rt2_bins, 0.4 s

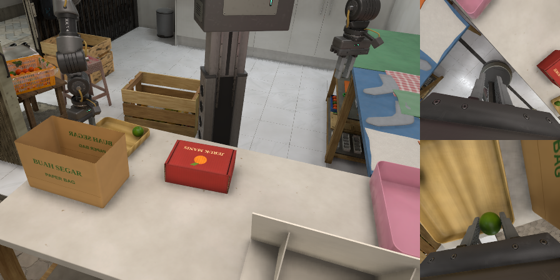R 224 -633 823, 1 0 -100, 76 -65 0, 42. L 459 220 1122, 0 0 -100, 2 -100 0, 22. Base. Camera 1322 -483 1533, -79 24 -57, 25 97 6

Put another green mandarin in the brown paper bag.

0 127 128 144 128 128 128 169 128 128 128 128 128 128 203 128 128 128
